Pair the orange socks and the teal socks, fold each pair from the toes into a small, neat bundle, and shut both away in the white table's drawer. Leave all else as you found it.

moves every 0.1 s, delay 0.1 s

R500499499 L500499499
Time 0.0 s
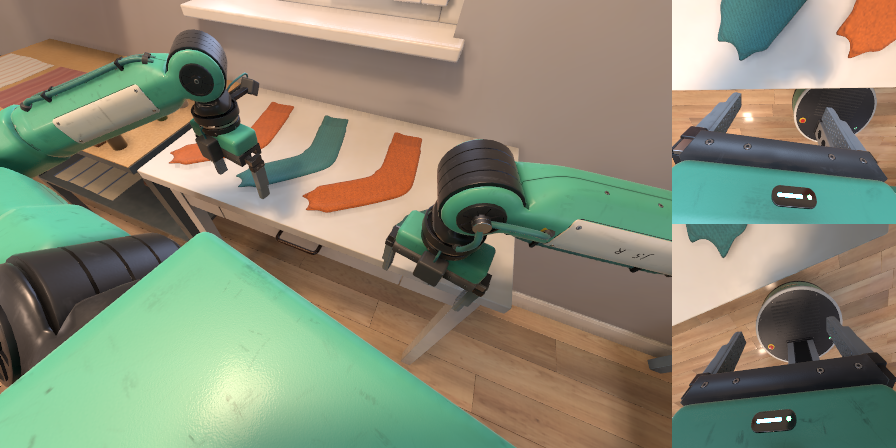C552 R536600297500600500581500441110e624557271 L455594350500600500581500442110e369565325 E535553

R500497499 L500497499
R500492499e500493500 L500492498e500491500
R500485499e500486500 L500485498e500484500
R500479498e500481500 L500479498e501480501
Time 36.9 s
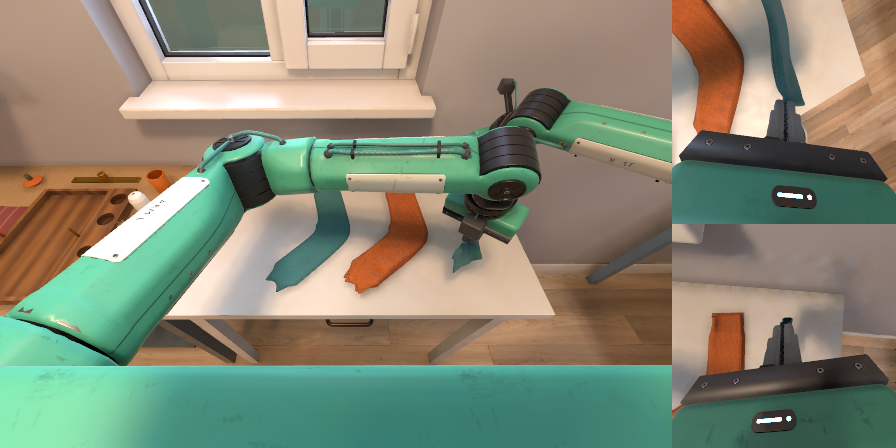C553 R585608390495580559597491521003e647552288 L564609324522597511575490434003e461572332 E500553

R440501496501500495500 L439502497496500497500
R441501496501500495500 L439503496496500497500
R440500496500500495500 L439502497496500498500e434510494
R439501497501500496500 L439503497496500498500e434508489
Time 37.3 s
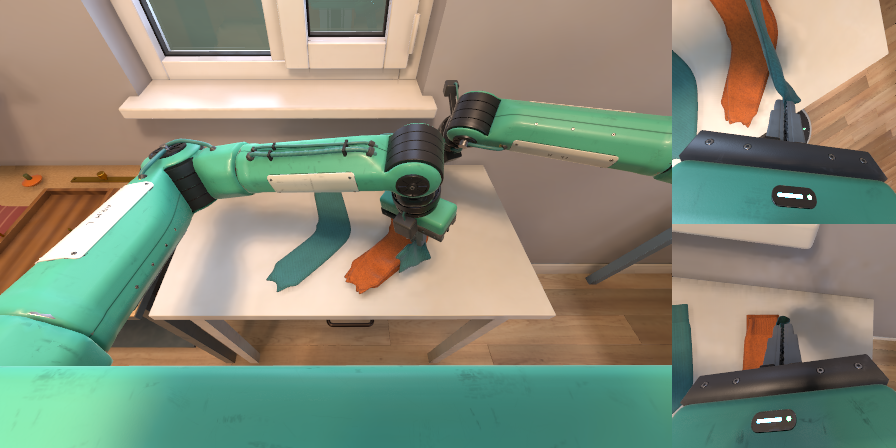C553 R559609389501580560596483521003e634551305 L538609323528596507574483435003e434578333 E500553

R440501497501500496500 L439503498496500497500e433509483
R440501496501500495500 L438503497496500497500
R444500497501500495500 L443502497496500498500
R465500497 L465502498
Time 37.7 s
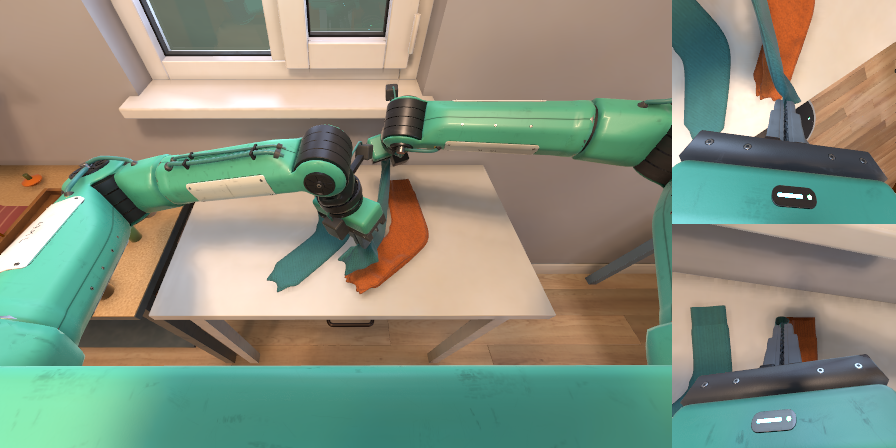C553 R533610389507579560595476520003e614551321 L512610322532595502573476436003e405581326 E500553

L489501499499500500500
hold
hold
hold
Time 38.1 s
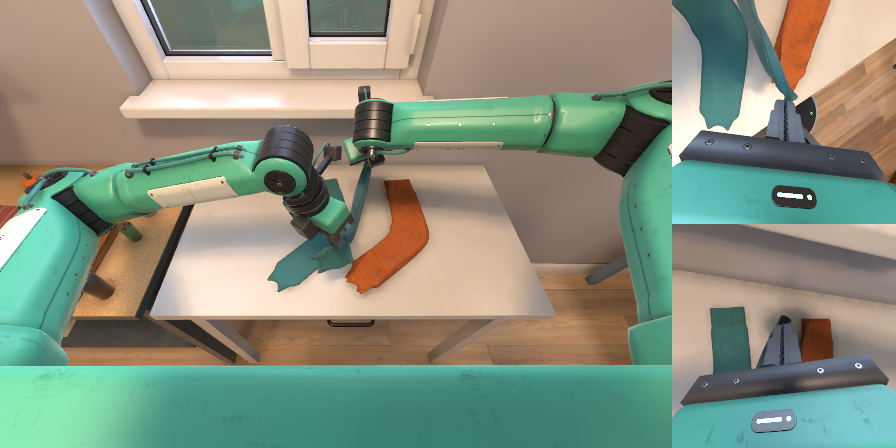C553 R524610388509579561594474520003e606551326 L503610322533594500573474436003e395582322 E500553

R498499499
R499499499 L499500499
hold
hold
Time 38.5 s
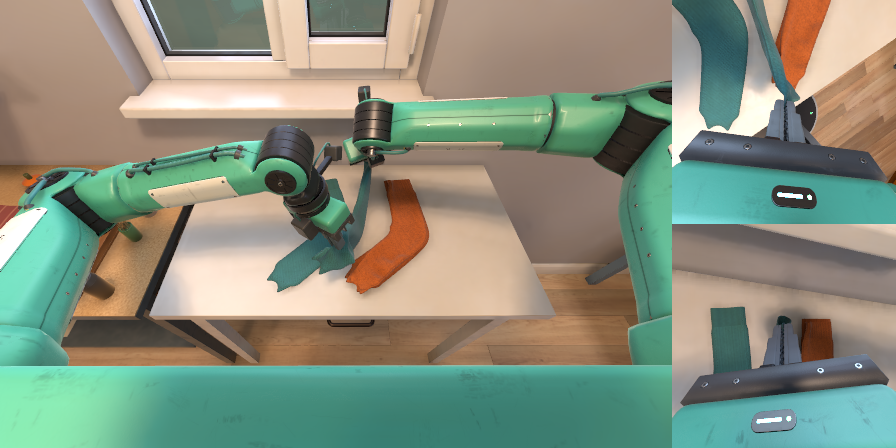C553 R524610388509579561594474520003e606551326 L503610322533594499573474436003e396582322 E500553

hold
hold
hold
hold
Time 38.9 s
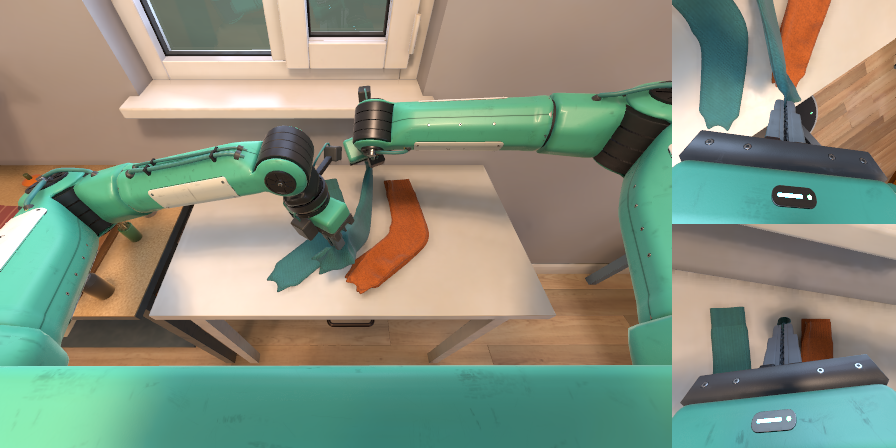C553 R524610388509579561594474521003e606551326 L503611322533594499573474437003e396582322 E500553

R494514499501500495500 L494515499497500496500
R489528499502500490500 L488530499493500493500
R484533500503500489500 L482534500492500492500
R483530501503500490500 L482530501493500493500
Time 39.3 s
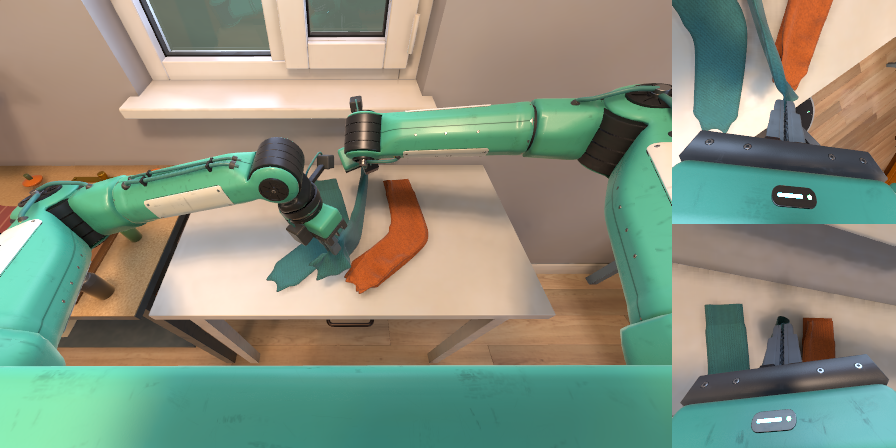C553 R522616388514577562592467520003e600553328 L500617322537593495571467438003e390588317 E500553

R483526502502500492500 L482526502494500495500
R481522503502500495500 L481523503496500496500
R480520505501500496500 L480521505497500496500
R479518506501500495500 L479519505497499497500
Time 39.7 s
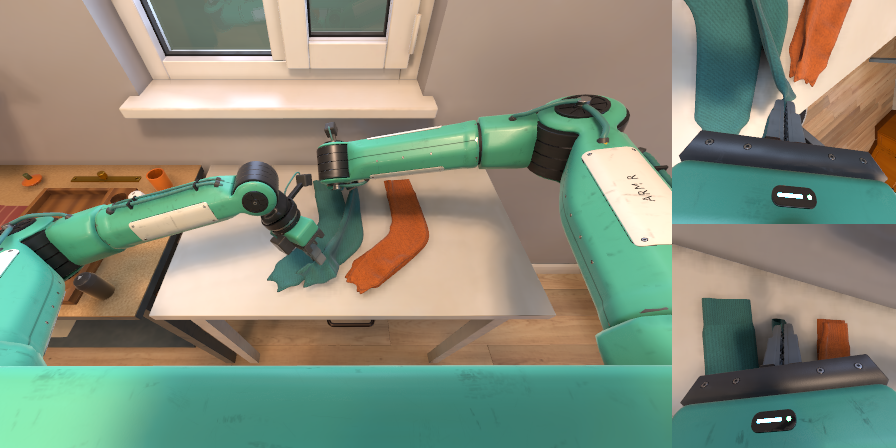C553 R514629390524573564588455519003e586559332 L492630324545588486568456441003e379594306 E500553

R478516506501500496500 L478517506497499498500
R478515505501500497500 L478515505498500498500
R478513506 L478513505
R478511507 L478512505
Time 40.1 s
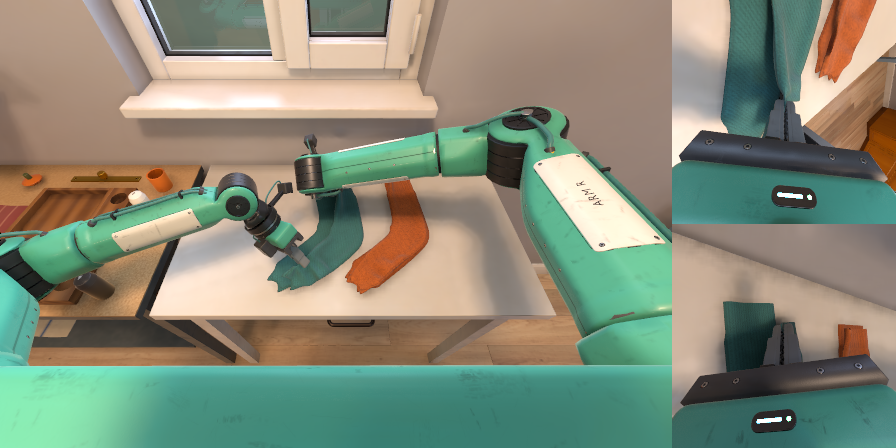C553 R505637393528571564585450518003e572564334 L482638326549585483566451444003e371596297 E500553

R478510507 L478510506500500500500
R479508506 L479509506e489494490
R487505503 L487505503
hold
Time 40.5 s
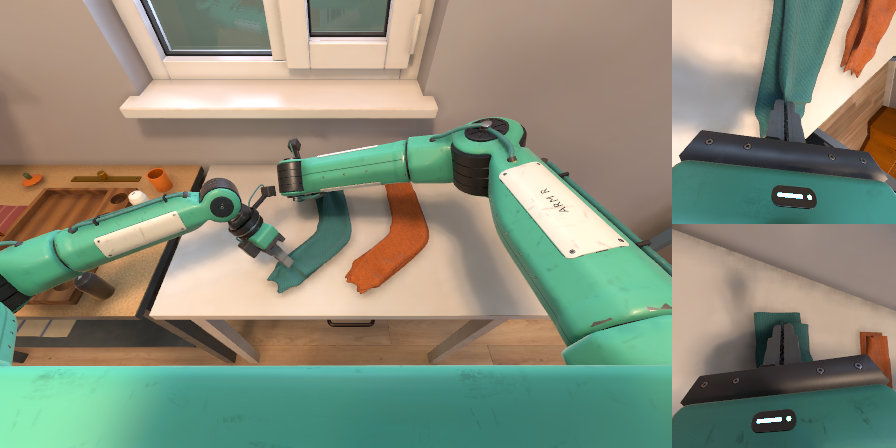C553 R495642397529571564584449518003e561569334 L472643329550585483566450444003e366594291 E500553

hold
hold
hold
hold
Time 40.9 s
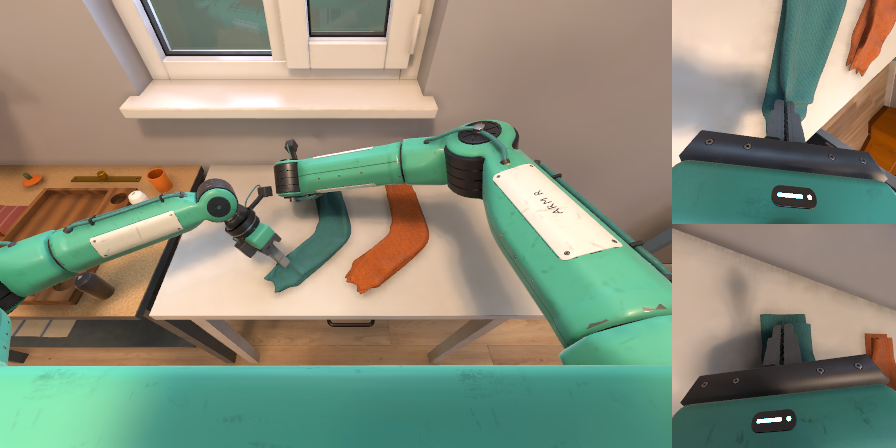C553 R494642397528571565584450518003e560569334 L471643330549585483566450444003e365593291 E500553

R501499499 L502499499
R502499499 L503499499
hold
R502499499
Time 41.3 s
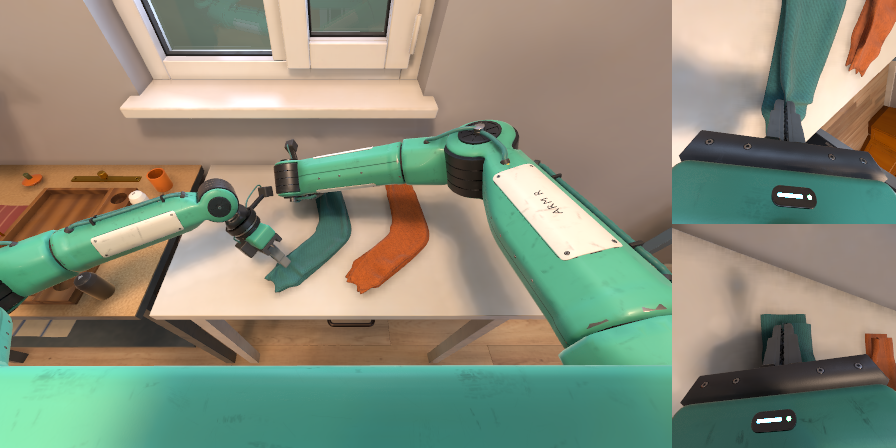C553 R494642397528571565584450518003e560569334 L471643330549585483566450444003e365594291 E500553

hold
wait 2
R502498500500500500510 L502498498500500500507
R504497500500500500515 L503497497500500500515
R505496500 L504497496
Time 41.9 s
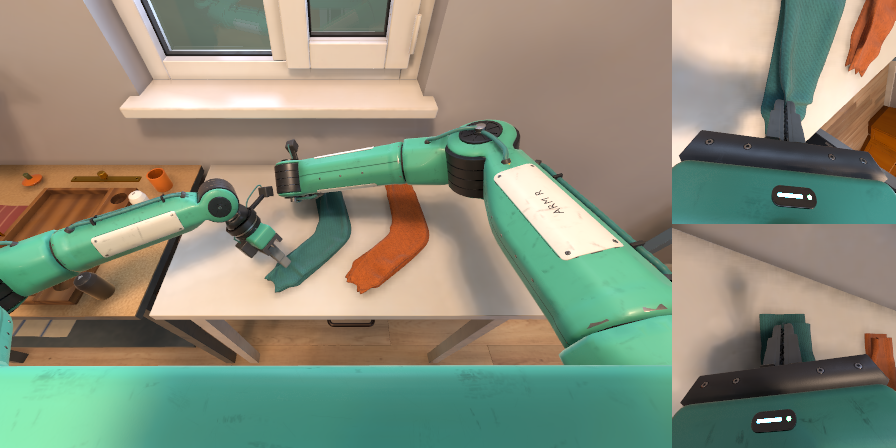C553 R494642397528571565584450518003e560569334 L472643329549585483566450444006e365594291 E500553

R505496500500500500524 L504497496500500500509
R505496500 L503496496
R503496499500500500506 L502495497500500500504
R494493497 L496493504
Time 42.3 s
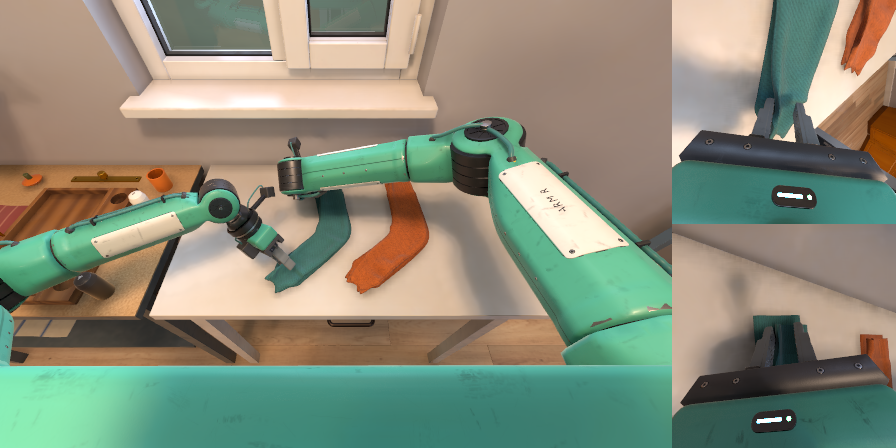C553 R496641398528571565584450518027e562568334 L473642328550585482566450444027e365594292 E500553

R484489495 L489489511
R480483493 L486483512
R481477491 L486478510
R486471487 L488472506
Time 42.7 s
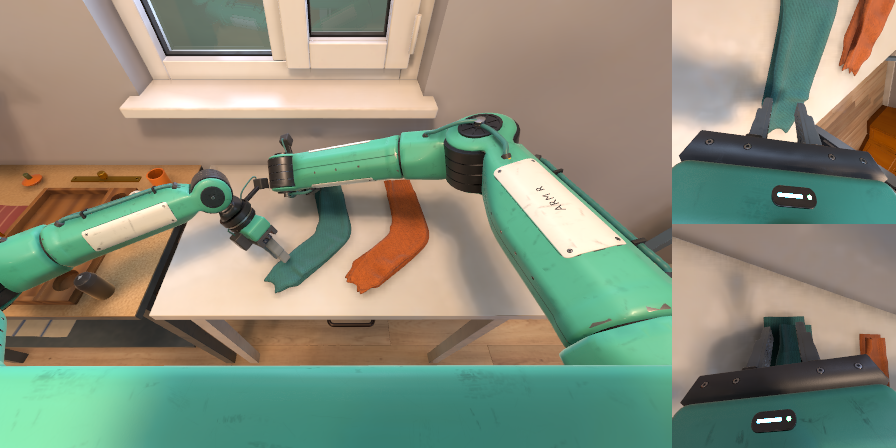C553 R490637396528571564584450518032e558566334 L469637332550585482566450444031e364591291 E500553

R493470483501502501513 L491470502500501501513
R510477478503513506500e508497501 L494478498503508502500
R526487473504524511517 L496488495507516502523
R539496470505531514500 L499495494509520503500
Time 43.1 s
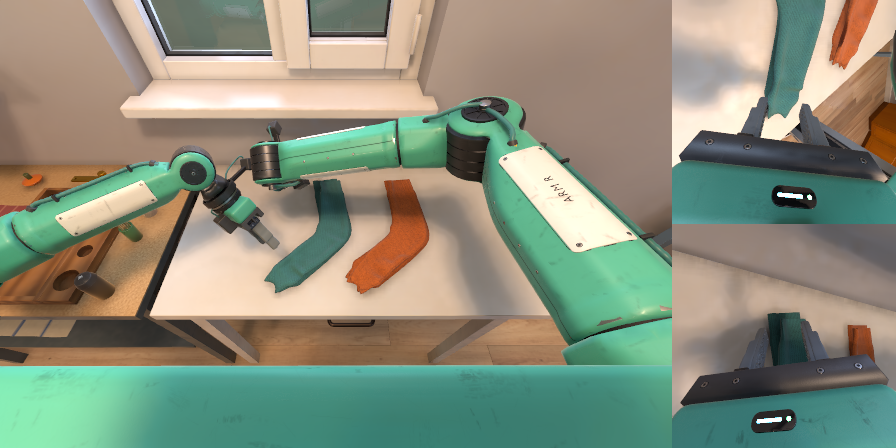C553 R488625389531571564587453510045e558561335 L464626334548586482563452440044e362586292 E500553

R546500468505534515513e530506500 L500499493510522503512
R547502467505534515500e528490500 L500501492509522503500e506497509
R543501467505535514507e524476500 L500501492509522504507
R535501466505535515500e516469500 L500500492510522504500
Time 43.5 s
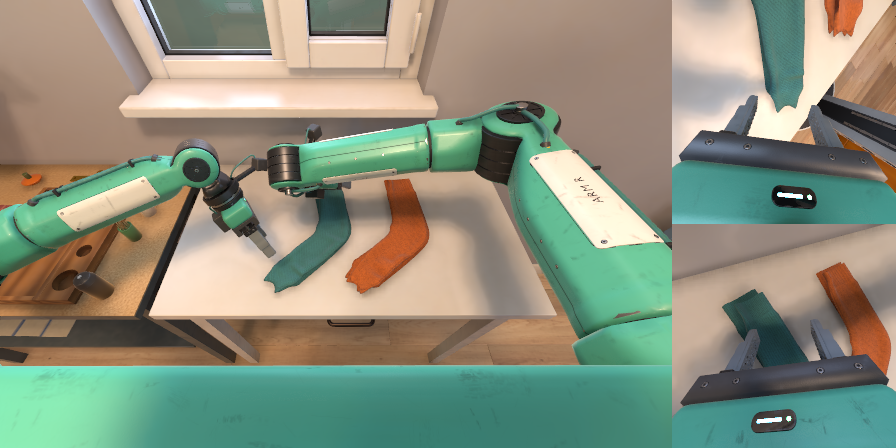C553 R505624375543574551589474464070e571561334 L463625331538590480542464417069e363584294 E500553

R527502466505535515500e514476499 L500501492510521503500e503497505
R518502467505535515500e510484499 L500501493509521503500e504499507
R510502466505535515500e509495499 L501501493509521503500e505501507
R503501466505535515500e509500499 L501500493510522503500
